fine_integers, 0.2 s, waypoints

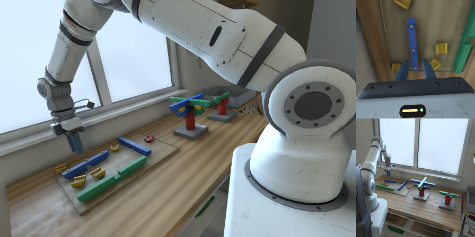R 701 -33 100, 0 0 -100, -96 27 -1, 34. Base. Camera 150 319 371, 36 -87 -35, -93 -35 -11
70089,-3305,9957,-18947,25033,-77,3392,0,0,0

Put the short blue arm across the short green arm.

70768,-2407,7823,-18912,24980,-92,3392,5,0,-2
